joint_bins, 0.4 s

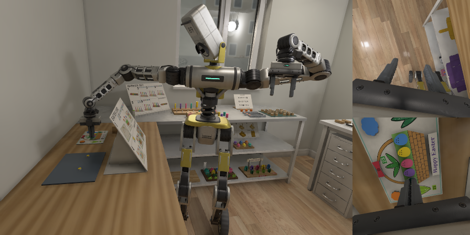R joints 73 100 -119 63 -62 52 -67, 156 -704 31, 0 0 -100, -33 94 0, 3. L joints 133 75 -97 129 -73 95 -134, 346 269 383, 34 -6 -94, -17 -99 0, 60. Torso joints 416. Base. Camera 1161 -46 495, -95 -13 -29, -15 99 4

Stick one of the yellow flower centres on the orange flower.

133 116 142 107 140 157 121 61 128 128 128 128 128 128 128 138 128 128 128 128
